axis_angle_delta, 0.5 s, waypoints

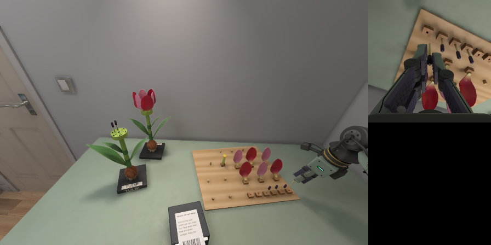R 693 -338 121, 21 16 -96, -70 71 -3, 7. Base. Head 14 31. Camera 244 21 591, 83 21 -52, 24 -97 0

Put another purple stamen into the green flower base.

position: -2.5 14.9 8.7; rotation: 0.00 0.13 -0.99 2.3; gripper: 0.7
base: 0.0 0.0 0.0
head: -0.1 0.0
